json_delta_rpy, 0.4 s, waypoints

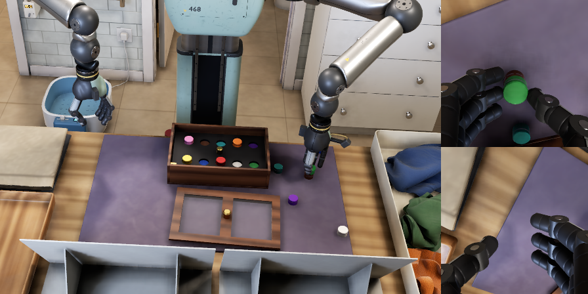R 396 -338 185, 0 0 -100, -50 87 0, 35, tips 0 -27 145, 23 26 147, 0 26 147, -23 25 147. L 424 309 59, -1 -1 -100, 91 -41 0, 24, tips 0 22 146, 23 -20 146, 0 -19 147, -23 -20 146. Base. Camera 1822 -46 1314, -76 4 -65, 1 100 6

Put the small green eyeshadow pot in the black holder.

{"right": {"position": {"x": 0.0, "y": 0.2, "z": 0.0}, "index": {"index_x": 0.0, "index_y": 0.1, "index_z": -0.1}, "middle": {"middle_x": 0.0, "middle_y": -0.2, "middle_z": -0.1}, "ring": {"ring_x": 0.0, "ring_y": 0.1, "ring_z": -0.1}}, "left": {"position": {"x": 0.3, "y": -0.7, "z": -3.2}, "grip": 0.07, "thumb": {"thumb_x": 0.0, "thumb_y": -4.7, "thumb_z": -1.2}, "index": {"index_x": 0.0, "index_y": 0.1, "index_z": 0.1}, "middle": {"middle_x": 0.0, "middle_y": 5.9, "middle_z": -2.0}, "ring": {"ring_x": 0.0, "ring_y": 0.1, "ring_z": 0.1}}, "base": {"forward": 0.1, "left": -0.1, "turn_left": 0.0}}
